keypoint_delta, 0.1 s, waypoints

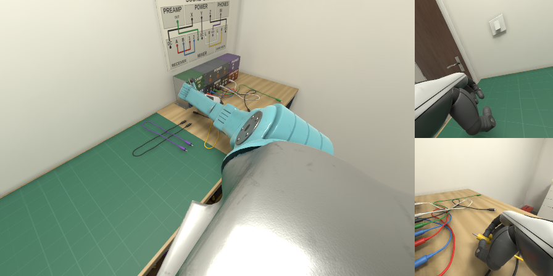R 38 480 736, 10 78 61, 99 0 -16, 0, tips 19 39 105, 18 60 107, 6 46 62. L -502 394 -139, -25 88 41, 96 29 -4, 12, tips 17 -28 107, 17 -66 108, 6 -44 74. Base. Head -68 45. Camera 512, 0 71 71, 100 0 0

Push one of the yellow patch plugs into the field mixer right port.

R501502502500499499500500499t500511493i502488493m500500499 L502499502495499500504501500t499501500i500500500m500500500 B482446501 E503500
